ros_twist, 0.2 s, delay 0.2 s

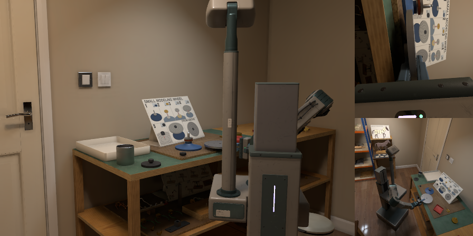R 521 164 33, 43 90 1, 0 0 100, 10. Base. Camera -1281 130 419, 98 17 -13, 17 -98 0

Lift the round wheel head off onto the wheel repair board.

twist: {linear: {x: 0.004, y: -0.002, z: -0.005}, angular: {x: -0.04, y: -0.02, z: -0.02}}
gripper: {position: 0.024}
cmd_vel: {linear: {x: 0.000, y: 0.000}, angular: {z: 0.00}}
